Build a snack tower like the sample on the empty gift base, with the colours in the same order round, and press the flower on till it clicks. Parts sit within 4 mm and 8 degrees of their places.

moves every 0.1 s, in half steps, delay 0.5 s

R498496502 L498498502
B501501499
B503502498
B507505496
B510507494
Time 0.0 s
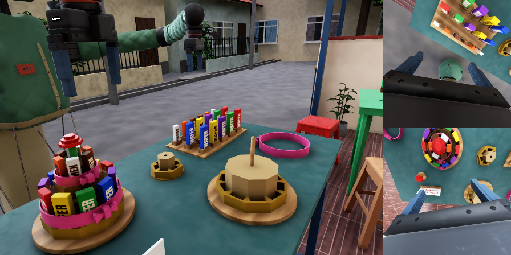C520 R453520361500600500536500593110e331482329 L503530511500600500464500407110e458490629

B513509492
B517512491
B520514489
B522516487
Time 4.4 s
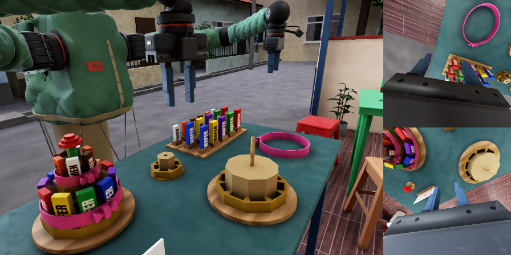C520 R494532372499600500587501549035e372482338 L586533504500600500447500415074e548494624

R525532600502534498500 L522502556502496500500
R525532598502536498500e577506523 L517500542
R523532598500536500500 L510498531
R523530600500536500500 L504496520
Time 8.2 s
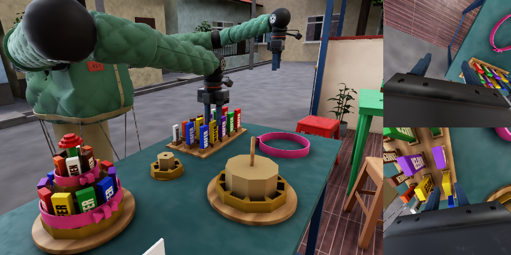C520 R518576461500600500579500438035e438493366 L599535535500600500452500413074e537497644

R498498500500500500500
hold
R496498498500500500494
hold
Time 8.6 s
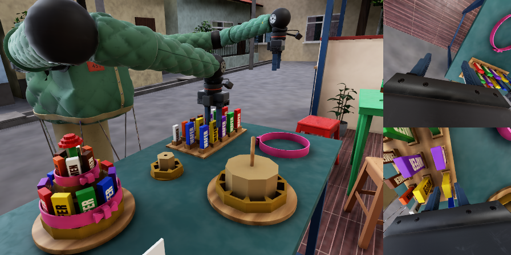C520 R518576461500600500579500439035e439493366 L599535535500600500452500413074e537497644

hold
hold
R498482500
R498464500
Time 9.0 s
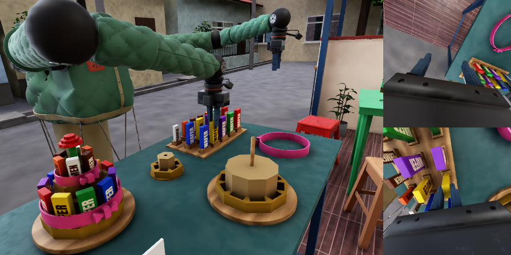C520 R518577461500600500579500439015e439494366 L599535535500600500452500413074e537497644

R498442500
R498426498500502500500e501464506
R497412492500508500500
R498410486500516500500
R503420470500520500500
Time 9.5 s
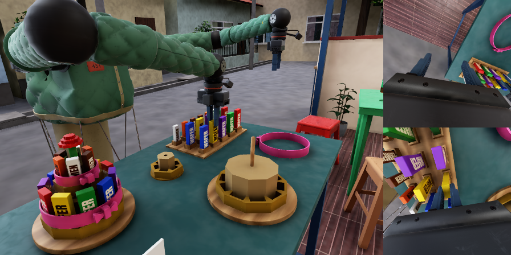C520 R518573461500600500579500439015e438492366 L599535535500600500451500413074e537497644

R506436449500522500500
R511450424500524500500
R514464408500522500500
R515470400500522500500e461496474
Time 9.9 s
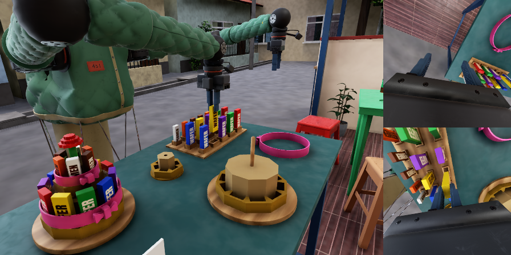C520 R518556459500600500575500434015e435482365 L599535535500600500452500413074e537497644

R516472393500524498500e463494478
R514474394498524498500
R514474392498524500500
R516472393500524500500
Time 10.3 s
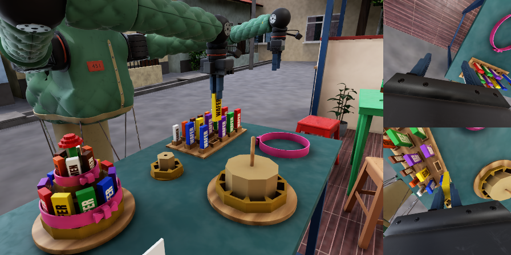C520 R520546445500600501563501423015e427478360 L599535535500600500451500413074e537497644

R518472391500524500500
R516474393498522500500
R516472392498524498500e485496494
R516472393498524498500
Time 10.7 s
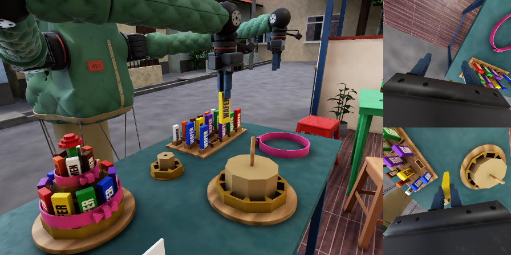C520 R524541422500600500549500413015e417476354 L599535535500600500452500413074e537497644

R514472396500522500500
R513476400500522500500
R513478404498522498500
R513490416498520498500
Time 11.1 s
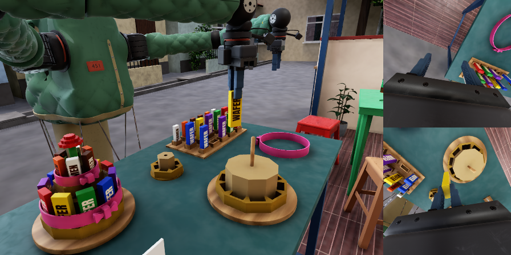C520 R528535399500600500533500405015e410475351 L599535535500600500452500413074e537497644

R510504428500520500500
R506524445500520500500
R502542464498520500500
R500564480498516500500e516532502
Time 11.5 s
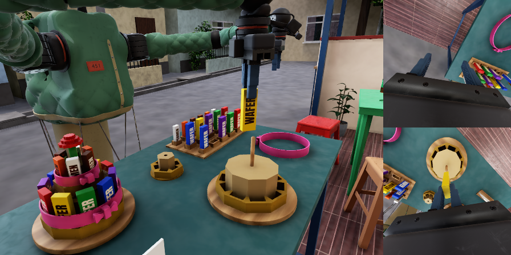C520 R532530377500600500516500401015e407475350 L599535535500600500452500413074e537497644

R499580490500512498500e520538502
R498582496
R498576498
R498560500
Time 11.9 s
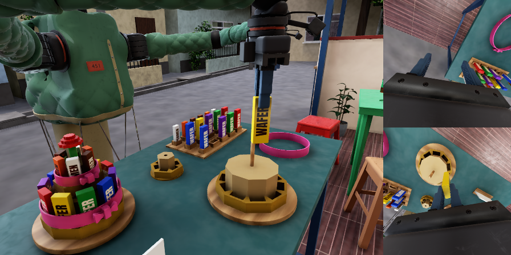C520 R534536365500600500502500400015e407478349 L599535535500600500452500413074e537497644

R496548502500500500500
R496542502
R496540504
R496528502
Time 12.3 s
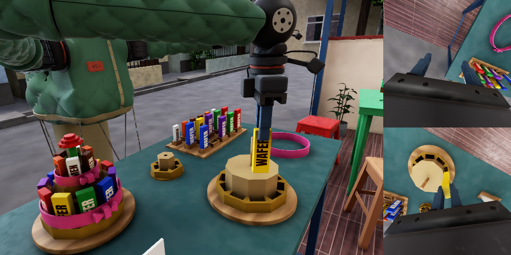C520 R534553363500600500496500400015e408485348 L599535535500600500452500413074e537498644

R496518502
R496508500
hold
R498496500
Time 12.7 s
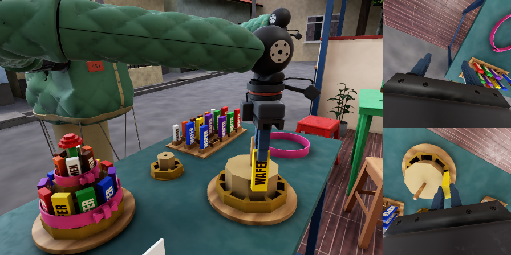C520 R534563364500600500496500400015e409490348 L599535535500600500452500413074e537498644

hold
hold
hold
hold
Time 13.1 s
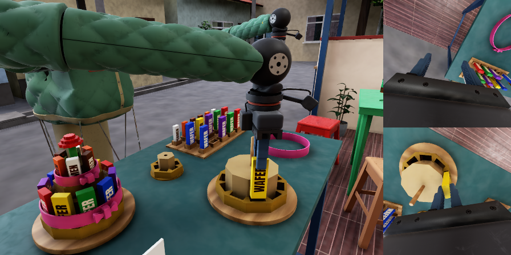C520 R534566364500600500496500400015e409491348 L599535535500600500452500413074e537498644

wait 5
R496496500
hold
hold
hold
R496500500
R494502503
R494504503
R496506500
R496508500
R498508500
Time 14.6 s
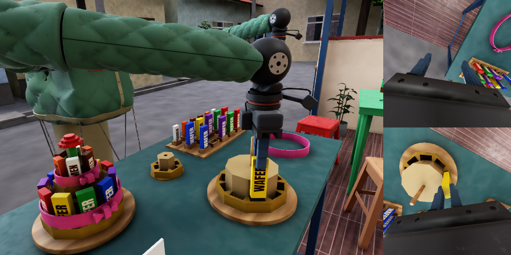C520 R534566365500600500496500400015e409491348 L599535535500600500452500413074e537498644

R498508500
R498508498
R496508498
R496508500
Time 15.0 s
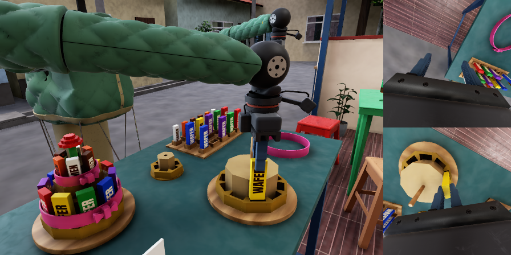C520 R534568365500600500496500400015e409492348 L599535535500600500452500413074e537498644

R496508500
R498508500
R498510500e523508509
R496510500
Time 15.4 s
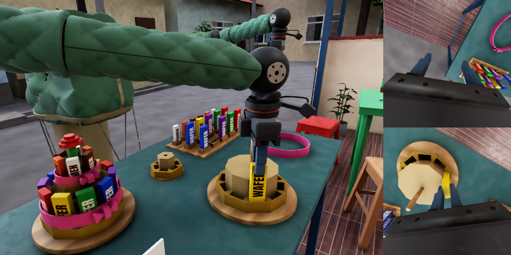C520 R534570365500600500496500400015e409494348 L599535535500600500452500413074e537498644

R496508500
R496508498
R496504498500502500500
R496502500
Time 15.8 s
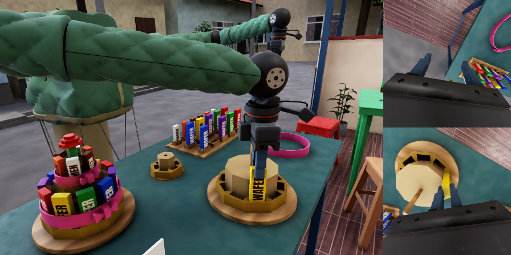C520 R534573365500600500496500400015e409494348 L599535535500600500452500413074e537497644

hold
hold
R498498500500500500511
hold
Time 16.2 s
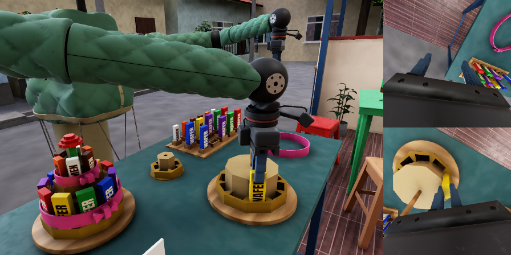C520 R534575365500600500496500400015e409495348 L599535535500600500452500413074e537497644

hold
hold
hold
hold
R496488500
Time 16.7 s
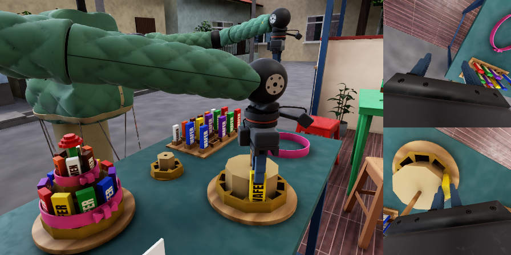C520 R534575365500600499495499400015e409495348 L599535535500600500452500413074e537497644

R496474500
R496454498
R498436498500498500500
R499422506500494500509
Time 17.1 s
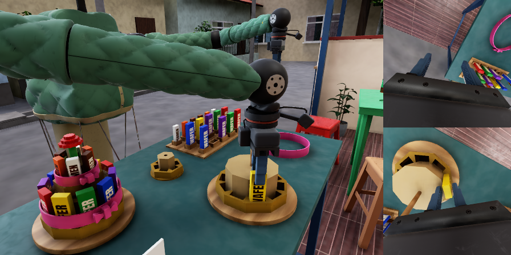C520 R534575365500600499495499400026e409495348 L599535535500600500451500413074e537497644

R500420516500488500500
R499436530500484500500
R501452546500482500500
R503472566502482500500e536490518
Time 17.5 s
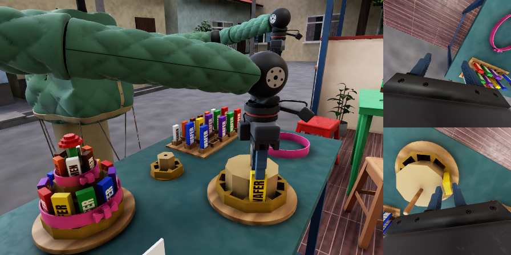C520 R533569365500600499496499400026e408491348 L599535535500600500452500413074e537497644

R508488584502482500500
R507500600500482500500
R508506608500482500500
R508506608500480500500
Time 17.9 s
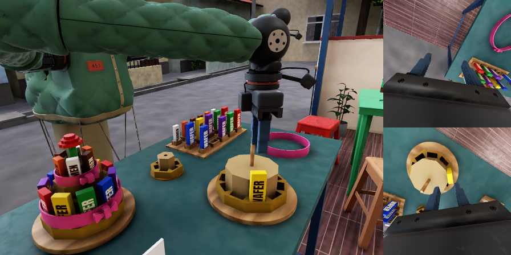C520 R534554370500600499505499400035e409485349 L599535535500600500452500413074e537497644

R506506610500480500500e560504533
R506506610500480500500e560506535
R506506610500480500500e561508537
R509508612502480500500e563508541
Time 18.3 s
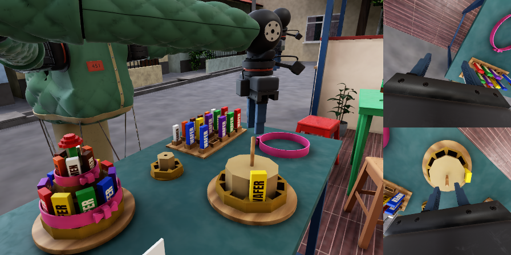C520 R536553389500600500518500402035e416484352 L599535535500600500452500413074e537497644

R509506612502480500500e566508545
R508506606500482500500
R506506608500482500500
R507506612500480500500
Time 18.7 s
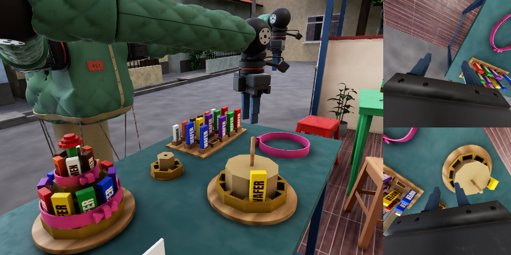C520 R538555412500600499533499406035e426483358 L599535535500600500451500413074e537497644

R509506612502480500500
R509506612502480500500
R508506610500480500500
R507506612500480500500
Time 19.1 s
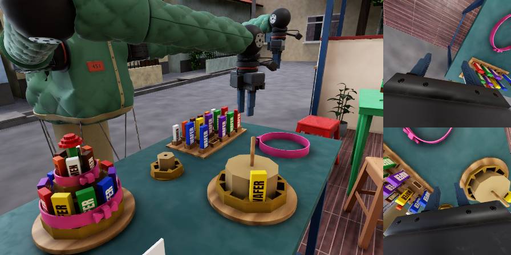C520 R541557436500600499546499411035e438483367 L599535535500600500452500413074e537498644

R506506610502480500500
R506506608502482500500e560514572
R507506600500482498500e557512572
R506504588500484498500e550514567
